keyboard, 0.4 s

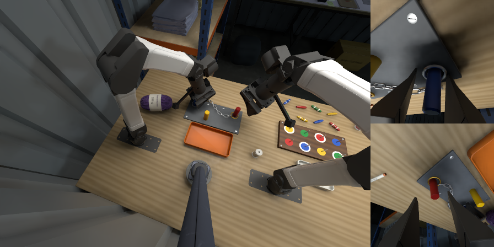R 281 503 318, -20 96 22, -78 -2 -63, 50. L 54 604 427, 29 95 14, -48 2 88, 50. Camera 1426, 0 89 46, 100 0 0

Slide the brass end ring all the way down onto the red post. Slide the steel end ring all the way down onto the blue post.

R> x1 L> a2 r11
